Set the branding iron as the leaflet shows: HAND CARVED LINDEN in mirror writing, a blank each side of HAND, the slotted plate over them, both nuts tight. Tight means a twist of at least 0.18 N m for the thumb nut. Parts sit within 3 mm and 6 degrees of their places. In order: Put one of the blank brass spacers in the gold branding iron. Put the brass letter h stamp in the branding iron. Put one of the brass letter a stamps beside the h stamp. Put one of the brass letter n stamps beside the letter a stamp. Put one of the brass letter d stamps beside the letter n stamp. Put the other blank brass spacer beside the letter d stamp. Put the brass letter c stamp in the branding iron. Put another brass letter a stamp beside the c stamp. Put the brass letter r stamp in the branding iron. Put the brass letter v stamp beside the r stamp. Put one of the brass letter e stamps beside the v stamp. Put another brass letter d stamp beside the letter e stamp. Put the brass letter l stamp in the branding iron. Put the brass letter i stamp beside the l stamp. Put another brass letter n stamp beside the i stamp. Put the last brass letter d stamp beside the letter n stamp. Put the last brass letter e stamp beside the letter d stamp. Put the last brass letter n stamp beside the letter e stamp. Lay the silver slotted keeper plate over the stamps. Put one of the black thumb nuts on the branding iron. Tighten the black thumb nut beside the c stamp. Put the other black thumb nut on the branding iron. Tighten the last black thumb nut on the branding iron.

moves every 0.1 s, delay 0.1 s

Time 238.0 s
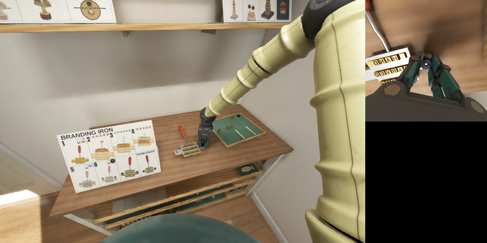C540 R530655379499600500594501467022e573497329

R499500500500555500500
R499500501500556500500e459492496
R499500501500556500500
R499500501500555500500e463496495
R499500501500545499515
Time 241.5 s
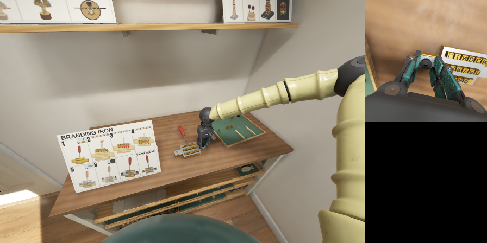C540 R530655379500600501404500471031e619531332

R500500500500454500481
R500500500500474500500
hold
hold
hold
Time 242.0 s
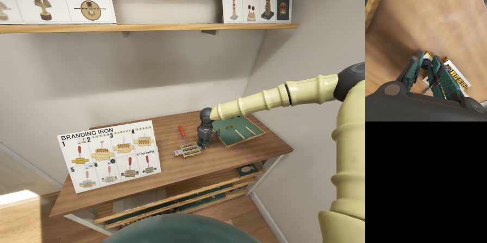C540 R530656379499600500432500427022e622535332

hold
R499500500500522500500e497497500
R499500500500544500500
R500500500500552500500e492490500
R500500500500552500500
R500500500500552500500e491489501
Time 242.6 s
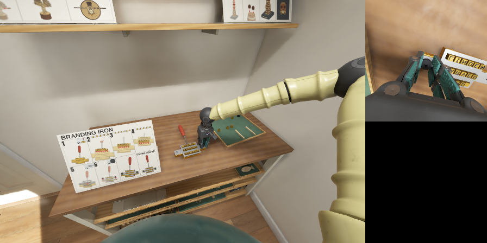C540 R530655379500600500402500479022e620532332

R500500500500553500500
R499500500500553500500e489487500
R500500500500553500500
R500500500500553501500e486486500
R500500500500553500500e486485500
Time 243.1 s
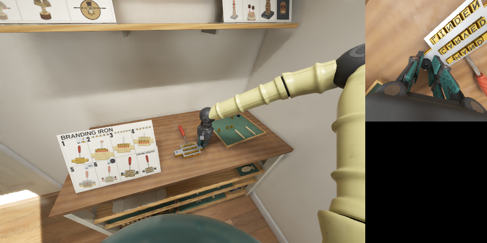C540 R530655379500600500429500571022e613524332

R500500500500552500500
R499500500500553500500e482482499
R499500500500555500500
R499500500500555500500e477480499
R499500500500555500500
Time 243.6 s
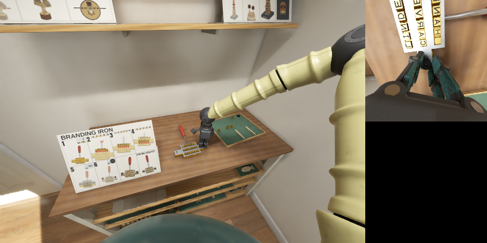C540 R530656379499600500522500598022e604515332

R500500500500556500500e471479499
R499500500500557500500
R499500500500557500500e465479497
R499500500500558500500
R499500500500558500500e460481497
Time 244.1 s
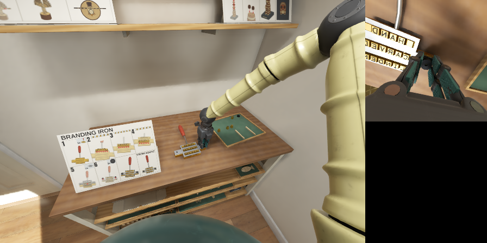C540 R530656379500600500596500528022e588504331

R499500500500557500500
R499500500500557500500
R499500500500558500500e459487495
R499500500500558500500
R499500500500557500500
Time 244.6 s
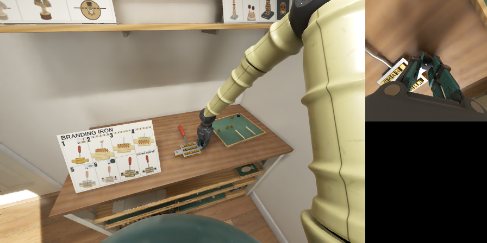C540 R530656379500600500569500428022e565495328

R499500500500557500500
R499500500500556500515e465495496
R499500500500538500509
R500499500500515500500
R501499500
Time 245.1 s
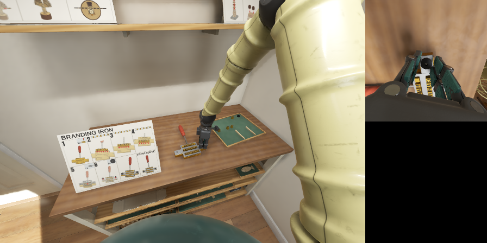C540 R530656379500600500488500401032e547491326

R500500500500498500500
R499500500500480500500
R500500500500457500500
R501500500500445500500e536505505
R501500500501443500500e539507505
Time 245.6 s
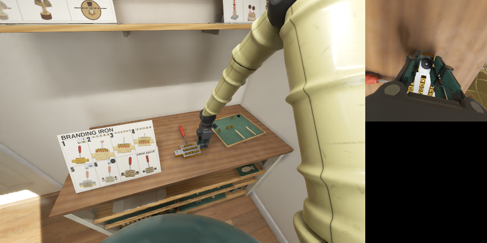C540 R530656379500600500529500404032e552492327

R500500500501443500500
R499500499500443499500e542513505
R499500500500443499500
R500500500500443500500
R500501500500443500500
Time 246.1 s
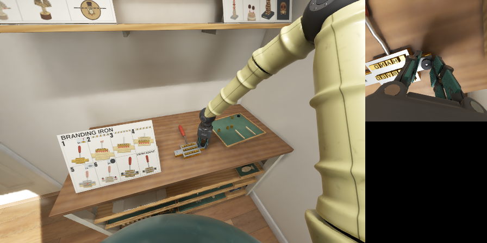C540 R530656379500600501598500481032e574497329

R500500500500442500500e543522504
R500500500500443500500
R501500500500443500500e537523503
R500501499500443499500
R499501499500445499500e529522502
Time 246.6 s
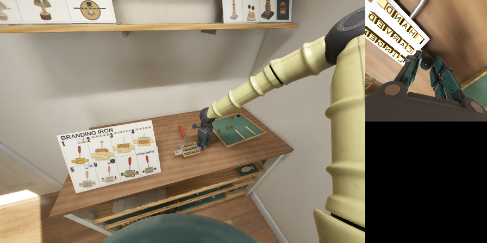C540 R530656379500600500562500578032e595509331

R499500500500446500500
R500500500500445500500e525521500
R500500500500445500500
R500500499500447500500e518519501
R499500500500448500500
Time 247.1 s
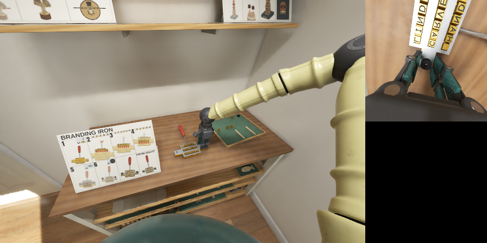C540 R530656379500600500465500594032e608520332

R500501499500448500500e514517501
R500500500500448500500
R499500500500448500500e513515500
R499500500500447500500
R500500499500447500500e510514500
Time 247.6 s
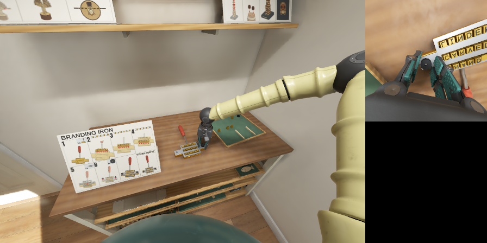C540 R530656379500600500403500523032e616528332

R500500500501448500500
R500500500500448500500e509513500
R500500500500448499481
R499500500500461500500e506509500
R499500499500482500500
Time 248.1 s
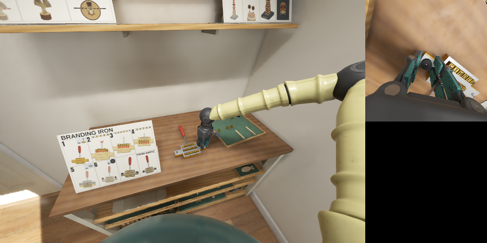C540 R530656379500600501425500433025e621535332

hold
hold
hold
R500500500500522500500
R500500500500544500500e494492500
R500500500500552500500
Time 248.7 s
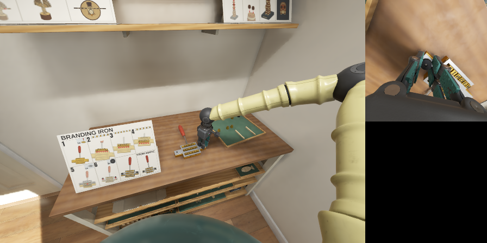C540 R530656379500600500423500436023e621535332

R500500500500553500500e492489500
R500500500500553500500
R500500500500552500500e491488500
R499500500500552500500
R499500500500553501500e489486500
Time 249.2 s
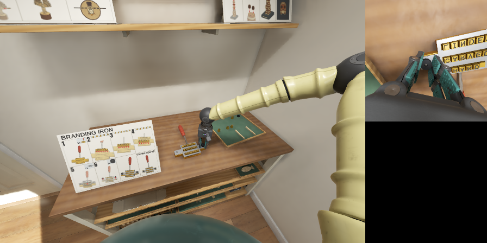C540 R530656379500600500404500529022e617528332

R499500500500552501500e489487500
R500500500500552500500e487486500
R499500500500553500500
R499500500500554500500e483483499
R499500500500554500500
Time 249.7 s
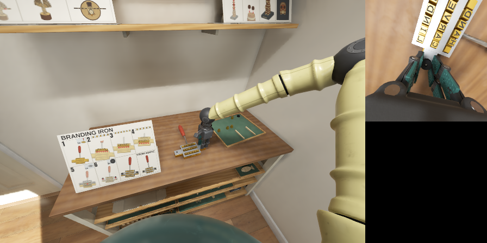C540 R530656379500600500472500596022e609520332

R499500500500555500500e478480499
R499500500500555500500
R499500500500556500500e472479499
R499500500500557500500
R499500500500557500500e465478498
